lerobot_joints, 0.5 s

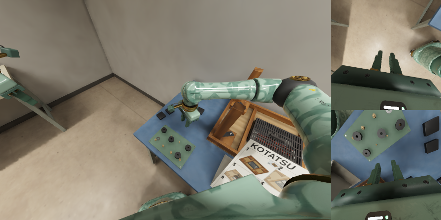R joints 82 47 -94 110 103 -95 -8, 440 -207 152, 0 0 -100, 98 19 0, 30. L joints 102 59 -82 90 120 -113 24, 555 381 359, 21 5 -98, -67 -72 -18, 21. Torso joints 309. Base. Head -15 50. Camera 152 -21 640, 62 -17 -77, -26 -97 0
{"right_j1.pos": 82.4, "right_j2.pos": 47.1, "right_j3.pos": -94.0, "right_j4.pos": 110.2, "right_j5.pos": 103.1, "right_j6.pos": -94.8, "right_j7.pos": -7.8, "right_grip.pos": 28, "left_j1.pos": 102.1, "left_j2.pos": 59.2, "left_j3.pos": -81.9, "left_j4.pos": 90.4, "left_j5.pos": 120.4, "left_j6.pos": -112.9, "left_j7.pos": 23.7, "left_grip.pos": 19, "t1.pos": 308.9, "forward.pos": 0.0, "left.pos": 0.0, "turn_left.pos": 0.0, "pan.pos": -15.1, "tilt.pos": 49.9}

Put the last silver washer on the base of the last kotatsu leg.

{"right_j1.pos": 82.3, "right_j2.pos": 47.1, "right_j3.pos": -93.9, "right_j4.pos": 110.0, "right_j5.pos": 103.1, "right_j6.pos": -94.7, "right_j7.pos": -8.0, "right_grip.pos": 28, "left_j1.pos": 102.1, "left_j2.pos": 59.0, "left_j3.pos": -81.9, "left_j4.pos": 90.2, "left_j5.pos": 120.3, "left_j6.pos": -112.9, "left_j7.pos": 23.6, "left_grip.pos": 19, "t1.pos": 308.8, "forward.pos": -37.1, "left.pos": 33.8, "turn_left.pos": -8.3, "pan.pos": -15.1, "tilt.pos": 49.9}
